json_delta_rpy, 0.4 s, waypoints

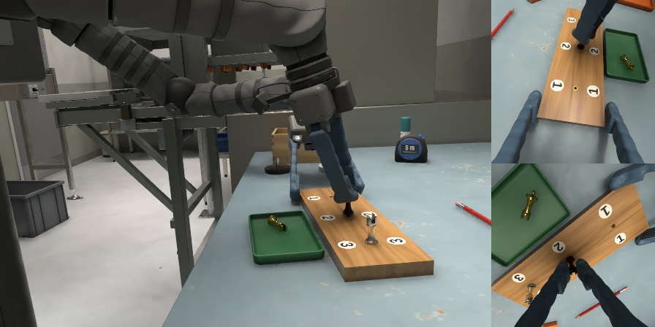R 708 102 840, 25 13 -96, 6 99 15, 11. L 657 224 802, 29 -65 -71, -91 -41 0, 100. Camera 778 -446 1009, -37 90 -22, 93 37 -7

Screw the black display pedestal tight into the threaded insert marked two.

{"right": {"position": {"x": 0.1, "y": -1.0, "z": -1.0}, "rotation": {"roll": 9.4, "pitch": 13.4, "yaw": -57.4}, "grip": 0.07}, "left": {"position": {"x": -0.2, "y": -0.2, "z": -0.2}, "rotation": {"roll": 0.0, "pitch": 0.0, "yaw": -0.2}, "grip": 0.73}}
